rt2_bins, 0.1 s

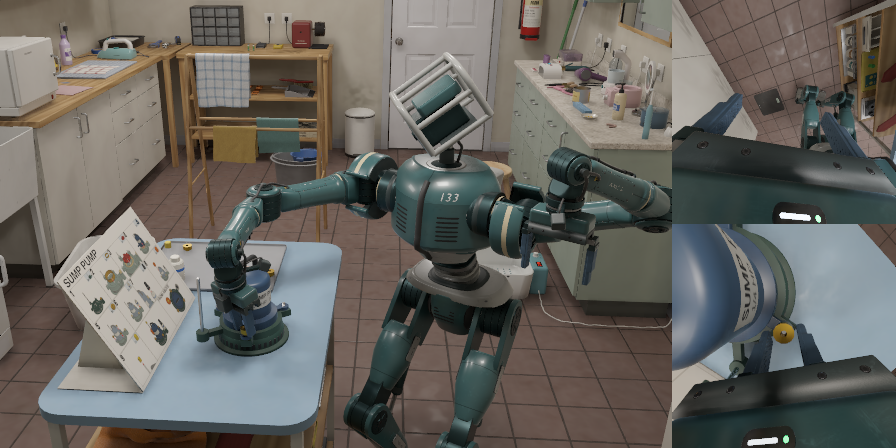R 564 -215 81, -21 2 -98, 11 99 0, 35. L 331 402 319, 0 0 -100, 0 -100 0, 110. Base. Camera 1560 784 924, -74 -55 -39, -59 80 0

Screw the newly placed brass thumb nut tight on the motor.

0 128 128 128 128 127 171 158 128 128 128 128 128 128 0 128 128 128
